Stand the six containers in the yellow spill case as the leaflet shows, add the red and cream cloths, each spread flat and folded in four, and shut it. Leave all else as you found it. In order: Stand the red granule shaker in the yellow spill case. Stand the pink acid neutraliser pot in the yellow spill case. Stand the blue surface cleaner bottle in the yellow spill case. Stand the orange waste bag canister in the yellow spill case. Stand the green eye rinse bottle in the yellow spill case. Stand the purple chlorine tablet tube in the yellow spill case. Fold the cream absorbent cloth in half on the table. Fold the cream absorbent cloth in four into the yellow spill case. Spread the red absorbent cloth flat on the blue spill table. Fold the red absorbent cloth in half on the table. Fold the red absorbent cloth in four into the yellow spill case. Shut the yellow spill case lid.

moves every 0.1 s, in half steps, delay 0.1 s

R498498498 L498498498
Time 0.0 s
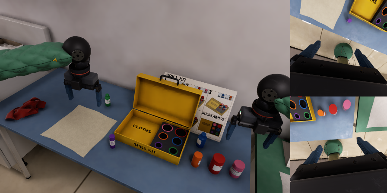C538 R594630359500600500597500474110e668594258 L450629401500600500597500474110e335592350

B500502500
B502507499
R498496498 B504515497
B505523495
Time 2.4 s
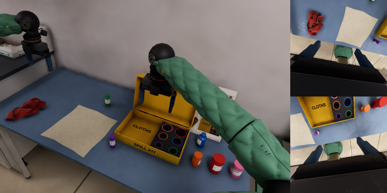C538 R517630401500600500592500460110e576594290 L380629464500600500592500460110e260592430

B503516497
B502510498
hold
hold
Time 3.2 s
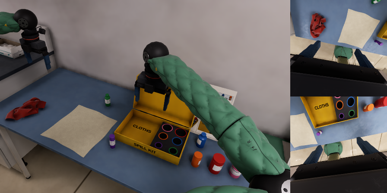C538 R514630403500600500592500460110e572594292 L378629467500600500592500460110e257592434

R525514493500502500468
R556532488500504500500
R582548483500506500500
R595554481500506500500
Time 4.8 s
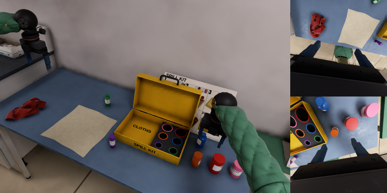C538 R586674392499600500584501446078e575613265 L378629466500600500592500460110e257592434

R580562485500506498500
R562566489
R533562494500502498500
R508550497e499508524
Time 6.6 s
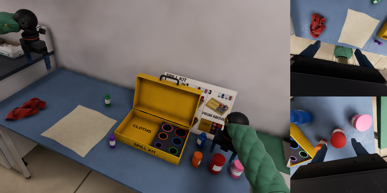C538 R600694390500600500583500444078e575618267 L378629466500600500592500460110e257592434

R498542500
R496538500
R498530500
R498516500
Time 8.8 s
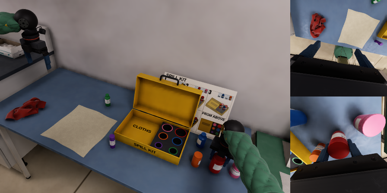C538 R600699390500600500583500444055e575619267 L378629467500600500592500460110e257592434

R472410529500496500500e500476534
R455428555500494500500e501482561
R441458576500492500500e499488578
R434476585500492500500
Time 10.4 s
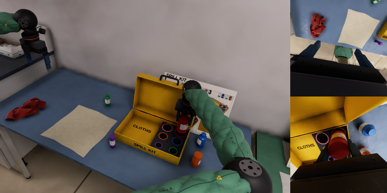C538 R563690439500600500591501459055e569615312 L378629466500600500592500460110e257593434

hold
R498496498
hold
hold
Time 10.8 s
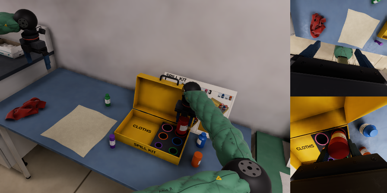C538 R563691439500600500591501459055e569615312 L378629467500600500592500460110e257593434

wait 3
R498496498
hold
hold
R500500500
R500506500
R498516500
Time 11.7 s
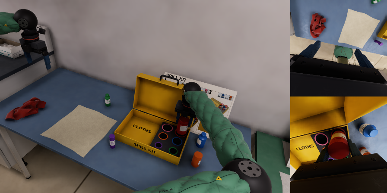C538 R563692439500600500591501459055e569616312 L378629466500600500592500460110e257593434

R498522500
R500530500
R500536498
R498536498
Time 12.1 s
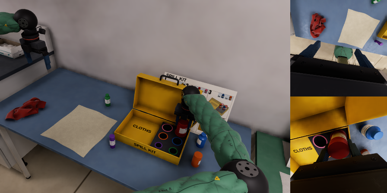C538 R563699439500600500591500459055e569619313 L378629467500600500592500460110e257593434

R498526498500500500511
R498510498
R498502498
hold
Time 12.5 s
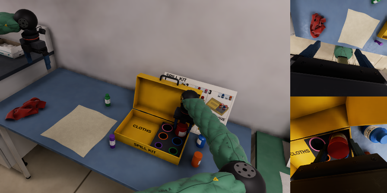C538 R563703439500600500591501459066e569621314 L378629467500600500592500460110e257593434

hold
hold
R498464500
R500430498500500498506
R505404489e500466498
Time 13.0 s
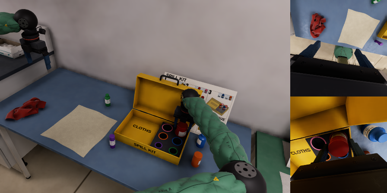C538 R563696439500600500591500459066e569618313 L378629467500600500592500460110e257593434

R511396475500500500500e502462486
R526404453500502502500
R540426432500504500500
R551436421500506500500
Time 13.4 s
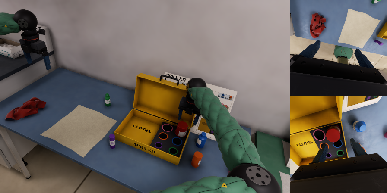C538 R567680432500600501591500458072e571612306 L377629467500600500592500460110e257594434

R554448414500506500500
R556452414500506500500e510488435
R560456414498506500500
R566466415498506500500
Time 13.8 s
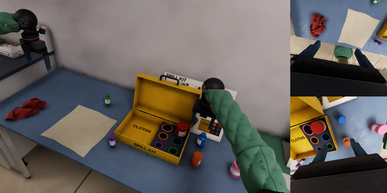C538 R581667413500600501589500454072e574609285 L378629466500600500592500460110e257593434

R572486418498508500500
R581502425500508500500
R586518434500506500500
R585536445500506500500e500510480
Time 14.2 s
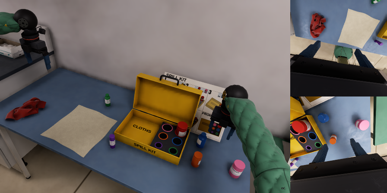C538 R598668397500600501586500450072e575612271 L378629466500600500592500460110e257593434

R586548452500506498500
R585552458500506498500
R581556461498506500500
R568562468498506500500
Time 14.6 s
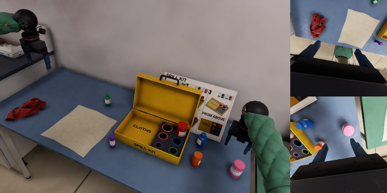C538 R616680388500600500584500446072e575615268 L378629466500600500592500460110e257593434

R553570474500504498500
R528564485
R509550495
R498526500
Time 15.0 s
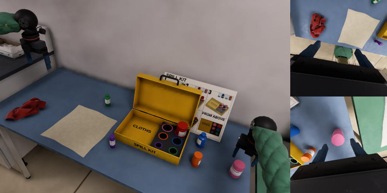C538 R624694385500600500583500444072e575619268 L378629466500600500592500460110e257593434

hold
hold
hold
hold
hold
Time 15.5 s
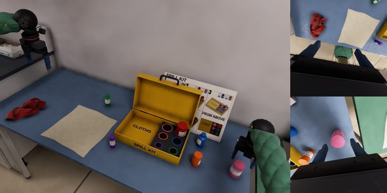C538 R624695385500600500583500444072e575619268 L378629466500600500592500460110e257593434

R496496500
R496496502
hold
hold
hold
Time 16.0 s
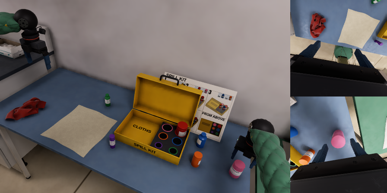C538 R624695385500600500583500444072e575619269 L378629466500600500592500460110e257593434

R494510499
R492526499e501506522
R494536499e501504524
R496536500
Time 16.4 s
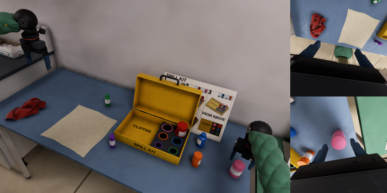C538 R623700385500600500583500444072e575619269 L378629466500600500592500460110e257593434

R496534498
R498526498
R498512498500502500500
hold
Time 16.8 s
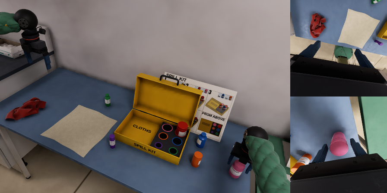C538 R623707385500600500583500444072e575621271 L378629466500600500592500460110e257593434

R498496498500500500500
R498494498500500500469
hold
hold
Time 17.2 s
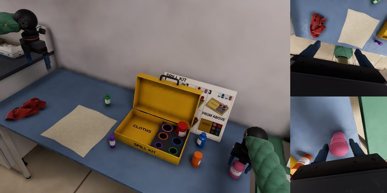C538 R623706385500600500583500444049e575621270 L378629466500600500592500460110e257593434

hold
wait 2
R498466500
R496434502
R483410508500498500500
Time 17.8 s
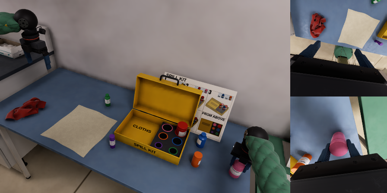C538 R623703385500600500583500444049e575620269 L378629467500600500592500460110e257593434

R464404516
R438424531500496500500
R418450545500496500500e500482534
R407466552500494500500
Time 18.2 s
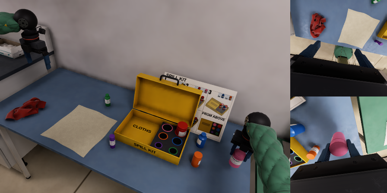C538 R614686390500600500584500445049e575616270 L378629466500600500592500460110e257593434

R405466551500494500500
R404468549500494500500
R404466549
R404468549500496502500
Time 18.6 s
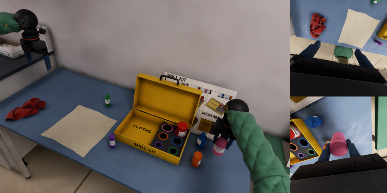C538 R595681401501600500586499449049e575614276 L378629467500600500592500460110e257593434

R403468551500494502500e497488562
R405468551500494500500e495482562
R405470551500494500500
R409476556500494500500
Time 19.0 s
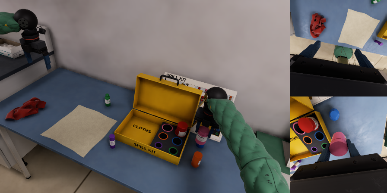C538 R575675412500600500588500452049e574611285 L378629466500600500592500460110e257593434

R410482564500494500500
R419496571500496500500
R424506580500494500500e480496604
R435516587500494500500e475502608
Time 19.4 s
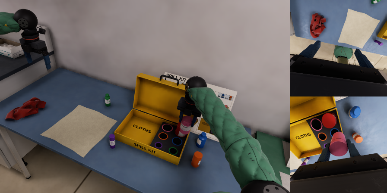C538 R557673426500600500589500455049e572609302 L378629466500600500592500460110e257593434

R446524586502494500500e471506609
R453538579502496500500
R462546566
R477554540500498500500
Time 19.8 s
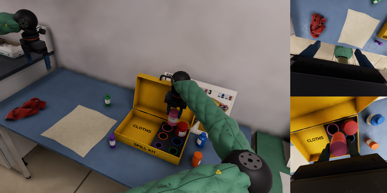C538 R546680443500600500591500459049e567611320 L378629467500600500592500460110e257593434

R492556515
R500544498
R500530496
R500512496
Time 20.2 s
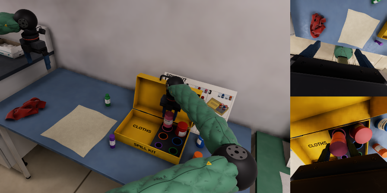C538 R544691447500600499591500459049e566616323 L378629467500600500592500460110e257593434

hold
hold
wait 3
R500496496
hold
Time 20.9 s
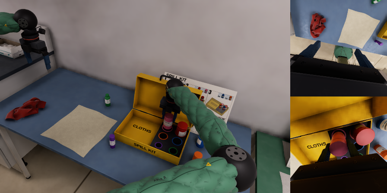C538 R544693447500600500591500459049e566616323 L378629467500600500592500460110e257593434

hold
hold
R502502498e494500517 Le509492507
R502508498
R502514498
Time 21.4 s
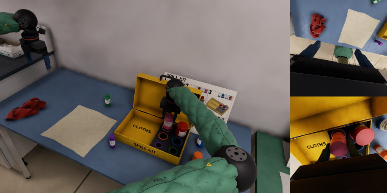C538 R545693447500600499591500459049e566615323 L378629467500600500592500460110e257591434

R500522498
R498530500
R498538498
R500534498
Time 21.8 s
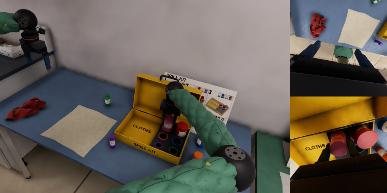C538 R545700447500600499591500459049e565619324 L377629467500600500592500460110e256592434

R500522498502500498510
R500510496
R500500496500500500500
hold
